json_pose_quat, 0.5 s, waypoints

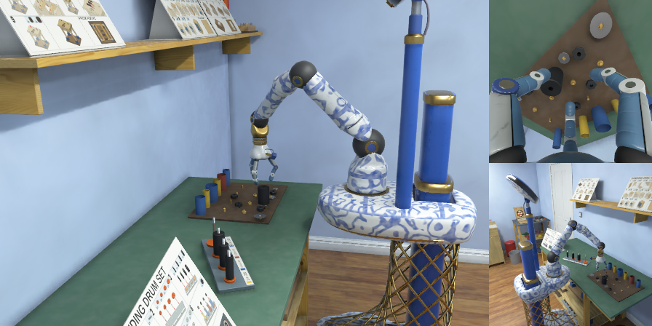R 490 -138 144, 0 0 -100, 94 35 0, 67, tips 0 -42 146, 36 21 146, -36 20 146. Base. Camera 43 1728 772, 26 -93 -28, -97 -26 -3
{"arm": {"position": [0.490, -0.138, 0.144], "rotation": [0.002, -0.572, -0.820, -0.001], "gripper": 0.067, "thumb": [0.000, -0.042, 0.146], "index": [0.036, 0.021, 0.146], "middle": [-0.036, 0.020, 0.146]}, "base": [0.000, 0.000, 0.000]}

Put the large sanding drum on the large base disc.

{"arm": {"position": [0.494, -0.201, 0.120], "rotation": [-0.001, -0.572, -0.820, 0.000], "middle": [-0.037, 0.020, 0.146]}}
